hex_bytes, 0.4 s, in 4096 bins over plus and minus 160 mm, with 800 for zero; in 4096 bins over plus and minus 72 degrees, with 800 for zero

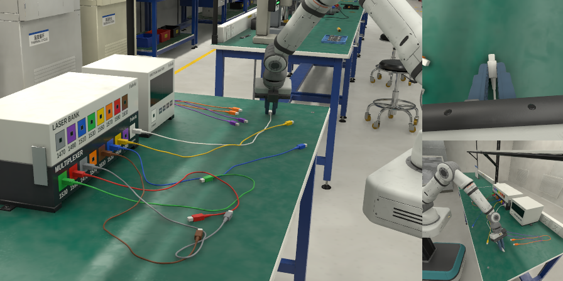R 206 504 1825, 2 86 50, 100 0 -5, 11. Base. Camera 521, 1 32 95, 100 -3 0

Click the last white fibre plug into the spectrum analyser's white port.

7C071A623861800757FEF800800800
